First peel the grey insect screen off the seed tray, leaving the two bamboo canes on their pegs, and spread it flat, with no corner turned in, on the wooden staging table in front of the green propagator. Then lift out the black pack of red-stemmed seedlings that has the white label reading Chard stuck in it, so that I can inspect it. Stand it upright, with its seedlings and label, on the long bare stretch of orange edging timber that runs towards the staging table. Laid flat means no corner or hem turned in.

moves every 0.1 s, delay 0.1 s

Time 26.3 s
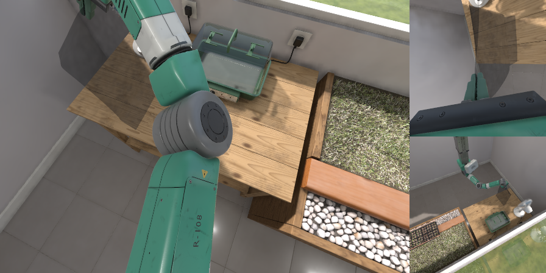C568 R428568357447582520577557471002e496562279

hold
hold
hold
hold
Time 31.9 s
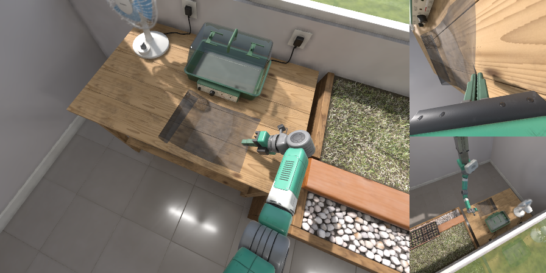C568 R542675313434570526565571474002e536616226

hold
hold
R496492501
R492482502500500499500
R488470504
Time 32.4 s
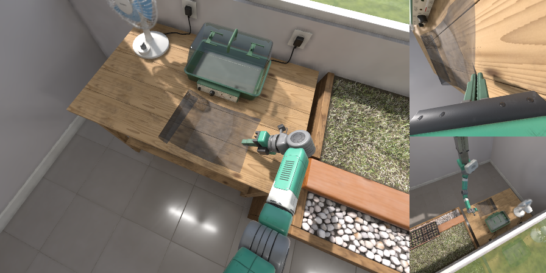C568 R542674313434571526565571474002e536617225

R485463505500500499500e500503492
R481458506e501502495
R478457507499499499500e501500498
R473455509
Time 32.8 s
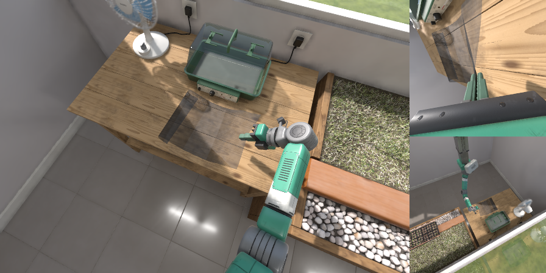C568 R537661315436572526567570474002e536619222

R470455512499500499500
R467455514500500499500
R465455515500500499500
R465455515500500499500
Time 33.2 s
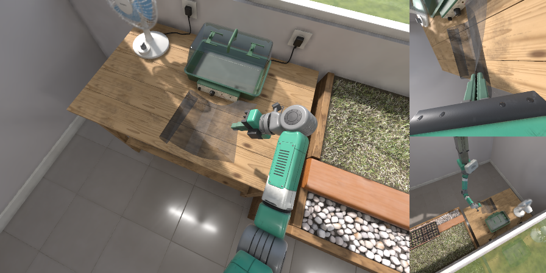C568 R525643319437574525568568473002e535618224

R465456514499500499500
R463457515e502486520
R462459516499499499500
R460461516
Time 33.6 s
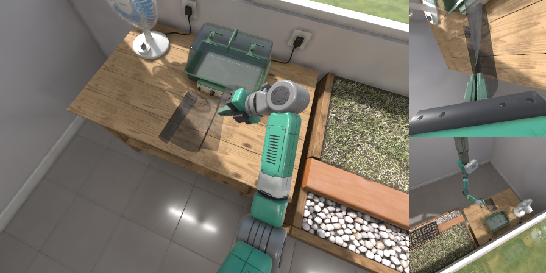C568 R511626325439575525570566472002e535614231

R458462517500500499500
R455466518
R454468519500500500500
R454471520500500500500
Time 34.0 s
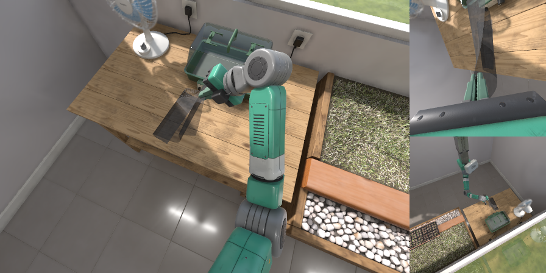C568 R495611331440576524571565472002e533608241

R453472520500500499500e489478529
R453473519e487477529
R453473519500500499500e484476530
R452473520e480475530
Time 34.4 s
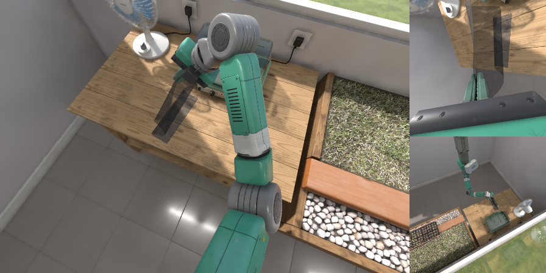C568 R476600339441577524572563472002e529599253

R452473520e478474530
R453473520500500500500e476472529
R453474519500500499500
R452473520500500499500
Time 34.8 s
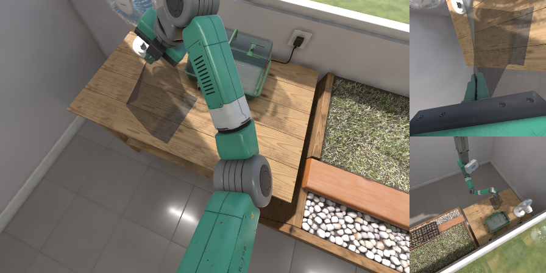C568 R458589346442578523572563471002e520589264

R451474520
R450476521
R451478521
R450480521500500499500
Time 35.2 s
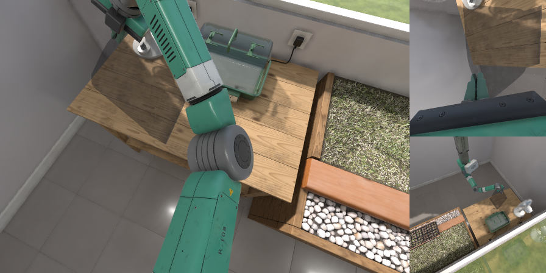C568 R438579354442579522573562471002e507577274

R450482521e457464513
R451484520e456464510
R458487518501501500500e460468506
R469491513
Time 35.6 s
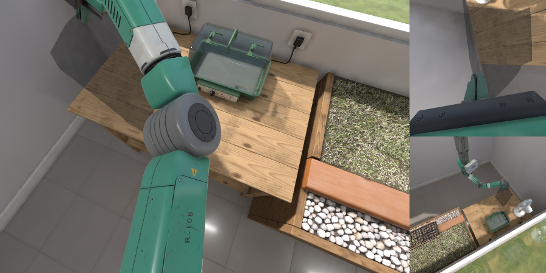C568 R418572361443579522574561471002e489562280

R479493510
R490497505
hold
hold
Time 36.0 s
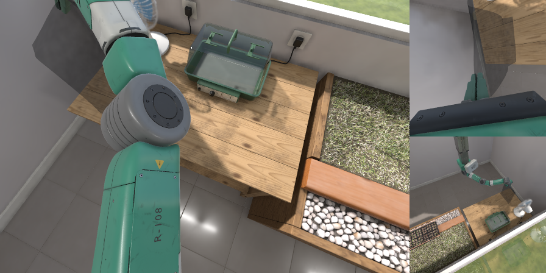C568 R409569365443579523573561471002e479555280

hold
hold
hold
hold
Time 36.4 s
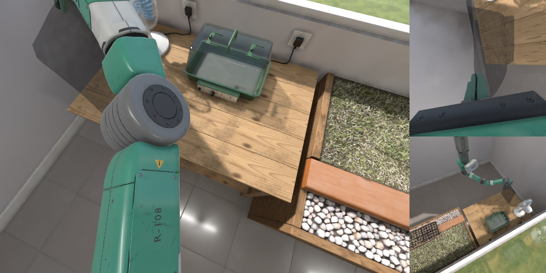C568 R409569365443579523573561471002e479555280

hold
hold
hold
hold
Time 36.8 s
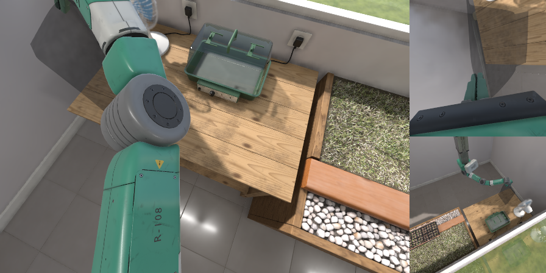C568 R409569365443579523573561471002e479555280

hold
hold
hold
hold
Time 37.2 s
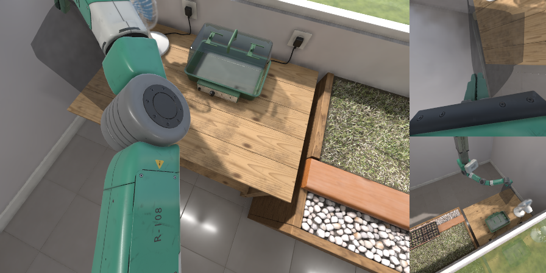C568 R409569365443579523573561471002e479555280

hold
hold
hold
hold
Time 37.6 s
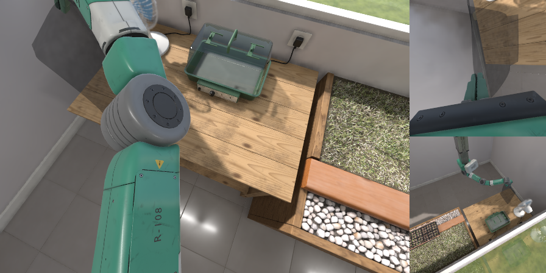C568 R409569365443579523573561471002e479555280

hold
hold
B500505500
B500515500
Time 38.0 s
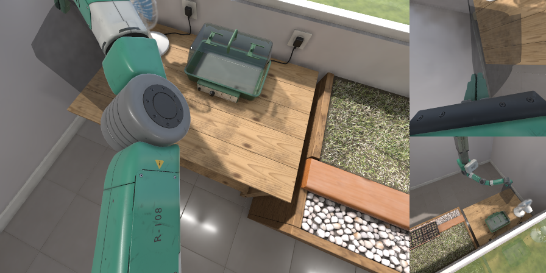C568 R409569365443579523573561471002e479555280

B501526500
R498499501 B501535500
B500543500
B501551500
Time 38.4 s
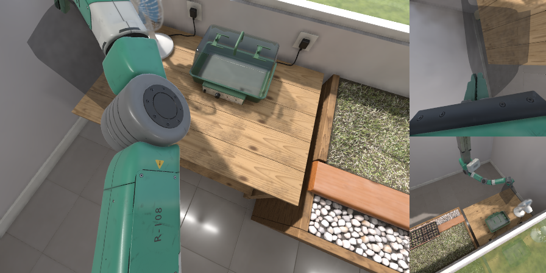C568 R409569365443579523573561471002e479555280

B501559500
B501563500
B501568500
B501569500
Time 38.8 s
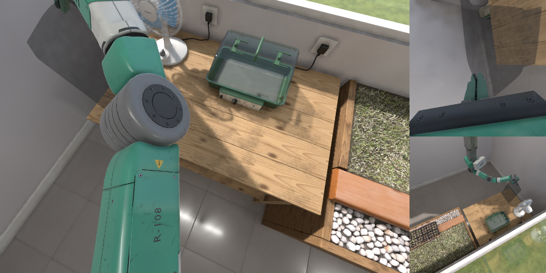C568 R409569365443579523573561471002e479555280

B501569500
B501569500
B501568500
B501563500
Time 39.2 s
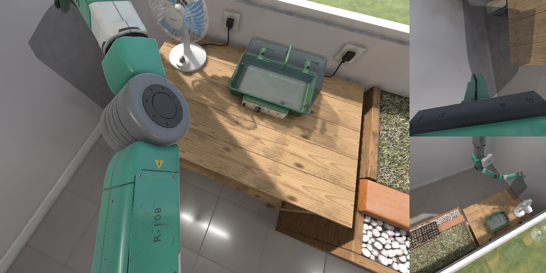C568 R409569365443579523573561471002e479555280

B501558499
B501551499
B500543500
B500535500
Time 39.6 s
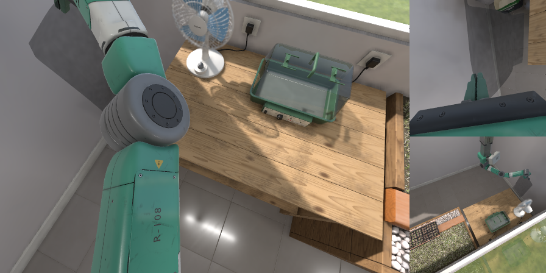C568 R409569365443579523573561471002e479555280

B501525500
B500516500
hold
hold
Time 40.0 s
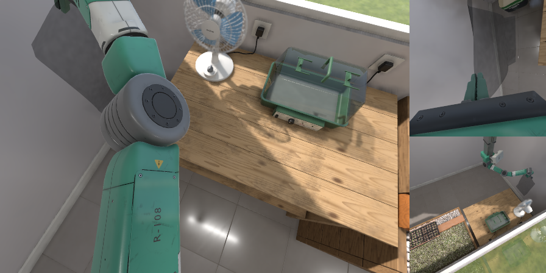C568 R409569365443579523573561471002e479555280

hold
hold
hold
hold
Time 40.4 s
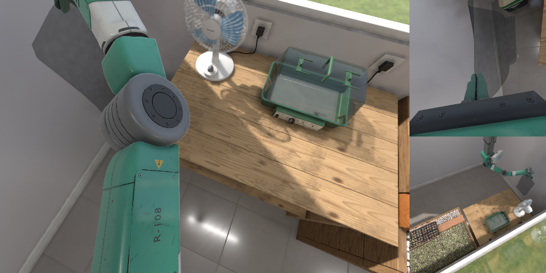C568 R409569365443579523573561471002e479555280

hold
R501510499
R503521499
R505536498
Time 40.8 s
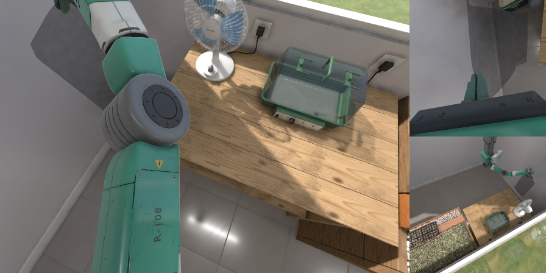C568 R409570365443579523573561471002e479556280

R507545498
R510552496
R514553494500500501500
R523550491e528540489
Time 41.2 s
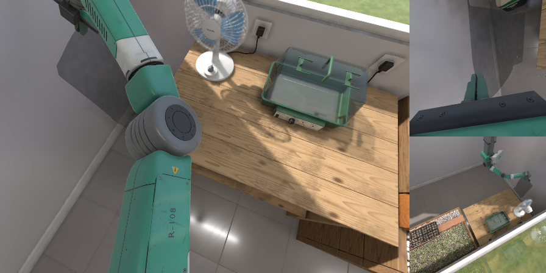C568 R411586364443579523574561471002e484569279

R532544487500500501500
R541536484500500501500
R544530481500499502500
R546526481501499502500
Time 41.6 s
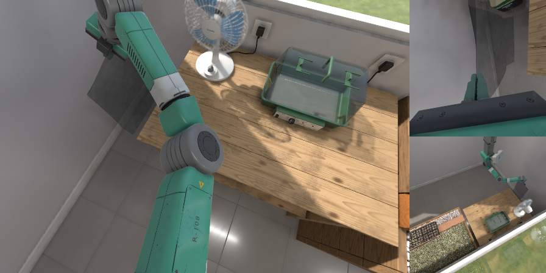C568 R423604360442578523573562471002e496585274

R548526480
R547526481500500501500
R546526481500500502500e528527472
R546527481500500502500
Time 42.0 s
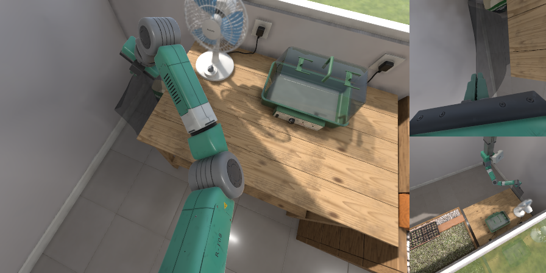C568 R441614352440577524571564472002e509599264

R545528481500500502500
R542528482
R541528483500500502500
R541528483
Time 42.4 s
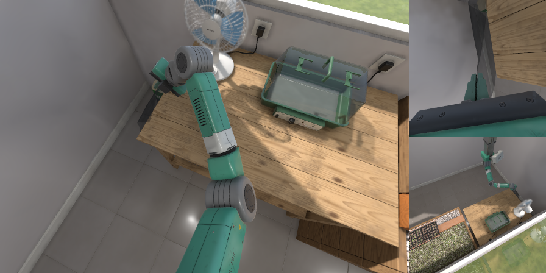C568 R459625345438575524569566472002e518609252

R541529483501500502500
R540529484e511515474
R540529484501500501500
R541528483500500501500
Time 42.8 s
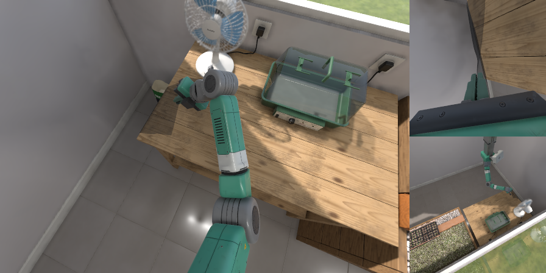C568 R475636339436573525568569473002e522616241

R541526483500500502500
R542524482
R543521483
R542518483500500500500
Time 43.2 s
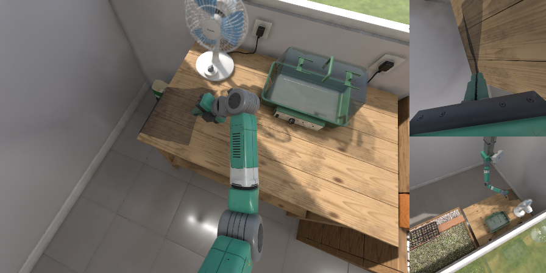C568 R491646333435571526566570473002e525621233

R542516483e511501485
R542514482
R543512482500500500500
R542511483
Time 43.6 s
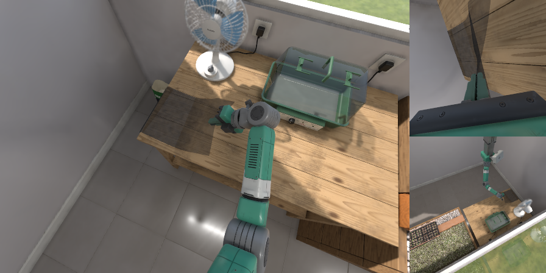C568 R508653326434571526566571473002e528622227

R542511483
R541510483
R539509484
R531507487
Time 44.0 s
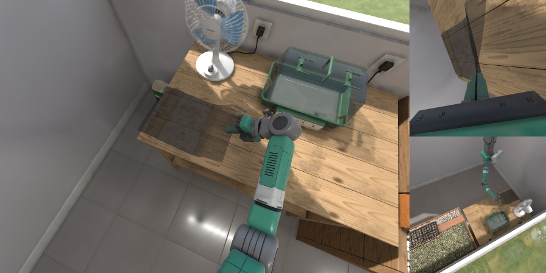C568 R524657319434570526565571474002e532621223

R522505491
R512503495
hold
hold
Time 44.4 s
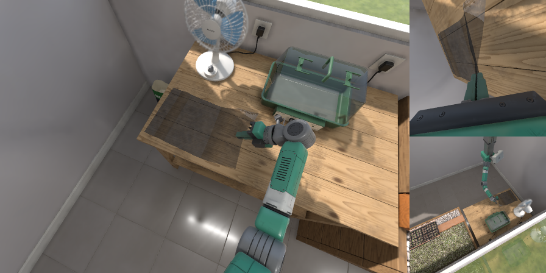C568 R534659316434571526565571474002e535619222

hold
B500497500
B500491500
B500481500
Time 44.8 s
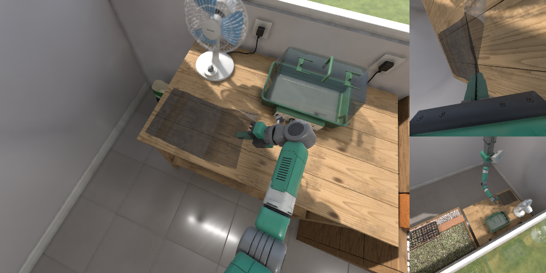C568 R534659316434571526566571474002e535619222

B500471500
B500461500
B499452500
B499445499
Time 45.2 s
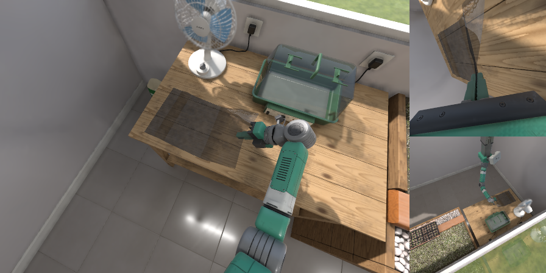C568 R534659316434571526566571474002e533619223

B499439499
B499435500
B500433500
B500431500
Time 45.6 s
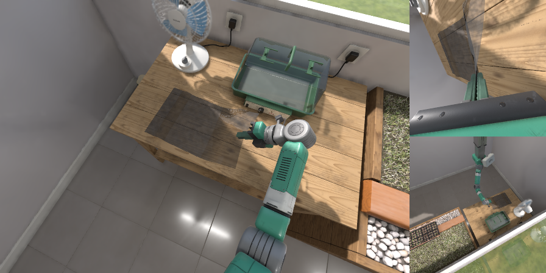C568 R534659315434571526566571473002e532619224

B499430500
B499432499
B499435499
B499439500
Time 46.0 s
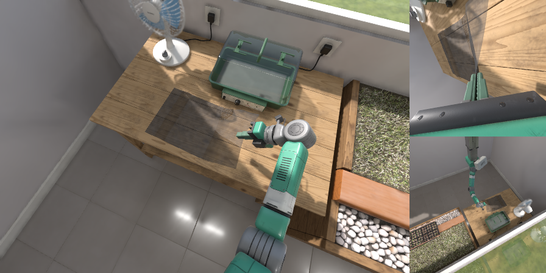C568 R534659316434571526566571474002e532619224

B500445500
B500452500
B499461500
B499470500
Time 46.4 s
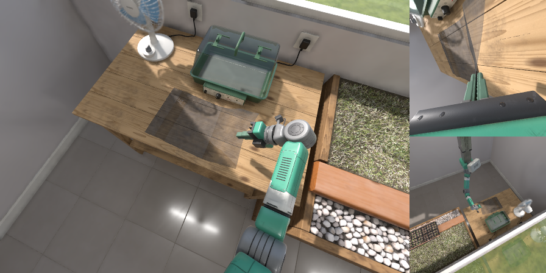C568 R534659316434571526566571474002e533619223

B500480500
B500490500
hold
hold
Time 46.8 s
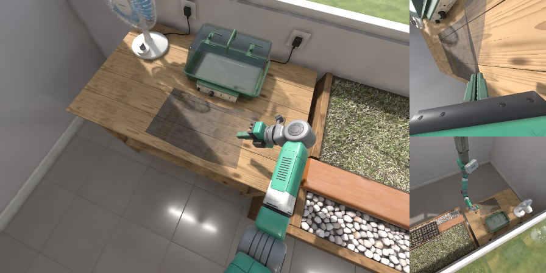C568 R534659316434571526566571474002e535619222

hold
hold
hold
R504507499
R508515497
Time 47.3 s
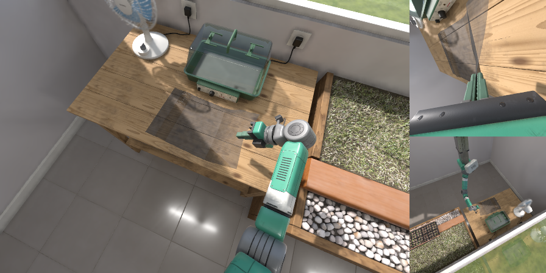C568 R534660316434571526566571474002e535619222

R512522495
R513525494500499500500
R513524495
R511522496
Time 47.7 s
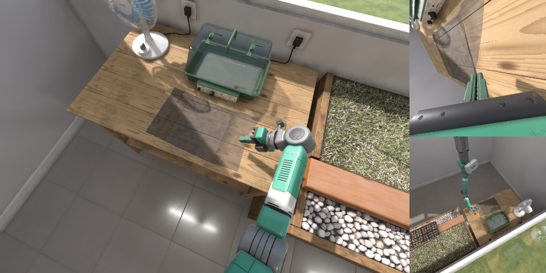C568 R539668314434570526565571474002e536618223

R509518497
R507515497
R505509498
hold
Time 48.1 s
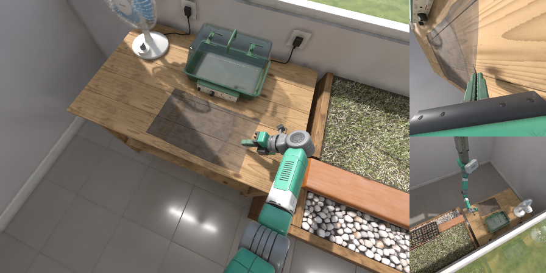C568 R542675313434570526566571474002e536617225

hold
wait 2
R500500500500500500523
hold
hold
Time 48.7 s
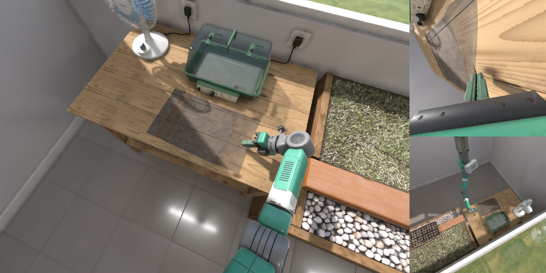C568 R542675312434571526566571474005e536617225

hold
hold
hold
R507494497
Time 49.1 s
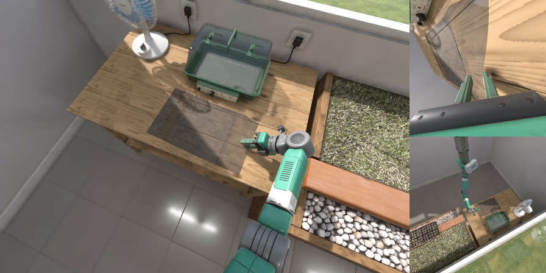C568 R542675312434571526566571474025e536617225

R515488494
R523481491500501499500
R526478491500502499500
R527471490499506498500
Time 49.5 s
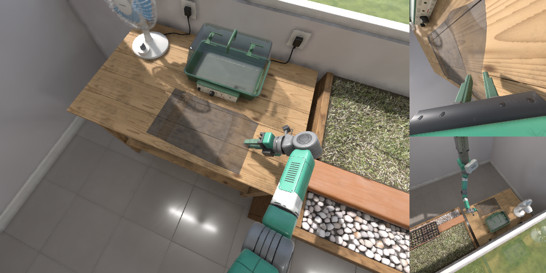C568 R547671311434571526566571474025e538615224

R530464490499511497500
R531458490498515496500e509502476
R529459490497518496500e508501477
R524465494497519497500e504503481
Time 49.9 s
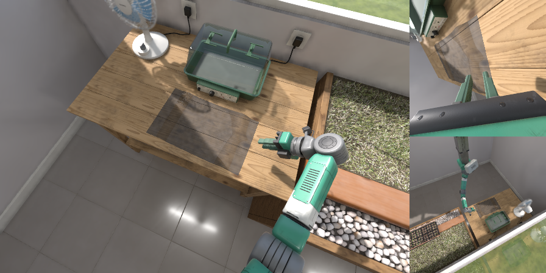C568 R559658307441574533565567464025e542615218

R517474497497520498500
R510483500497521499500
R507489502497521499500
R504493503497521499500
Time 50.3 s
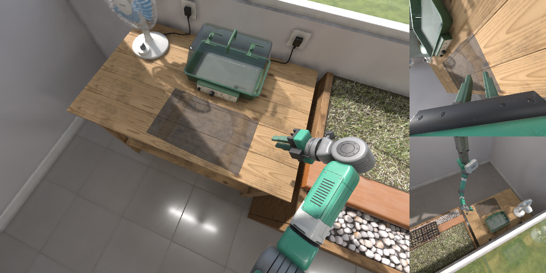C568 R566647305454578544555563445025e542617211

R503494504497521499500
R502495504497521499500
R502495504498521499500
R502495504498521499500
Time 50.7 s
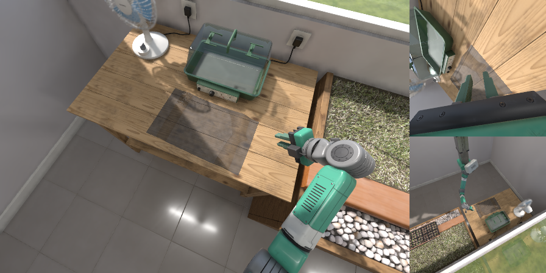C568 R568644307469580551538560429025e538622209

R503495503497521499500
R503495503497520499500
R503495502497520499500e493505499
R502495502498521500500e493505499
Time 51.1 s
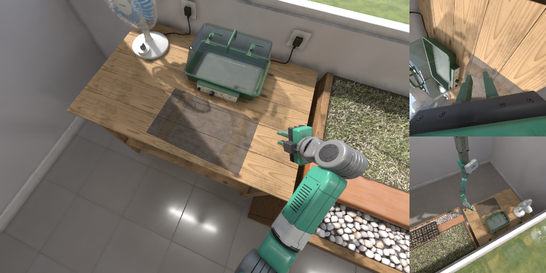C568 R569642308486582555517557419025e533625208

R503495502498521499500
R502495502497521499500
R502495502497521499500
R502495502497520499500
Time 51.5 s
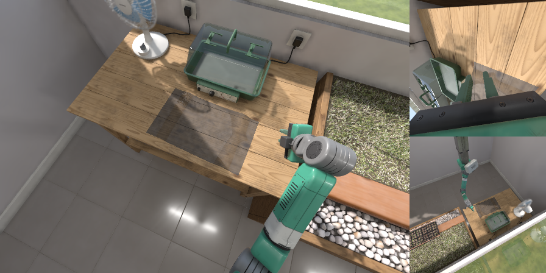C568 R570640309502584554493554416025e531627208

R502495501498519499500
R502496501498515499500
R501497500498511500500
R501499500499506500500
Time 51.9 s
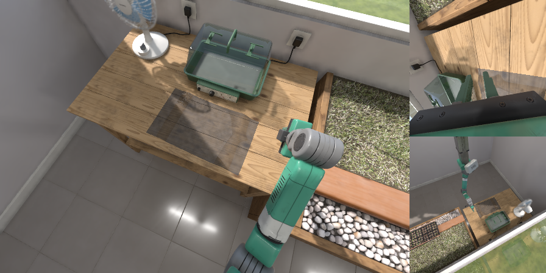C568 R571638309516586549473551419025e529628211

hold
hold
R500500500
hold
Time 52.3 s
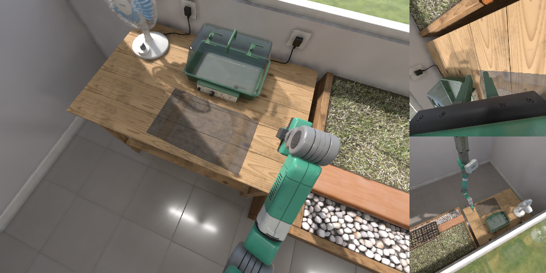C568 R571638309519586547468551420025e528628212

B500499500
B500496500
B500490500
B500484500
B500478500
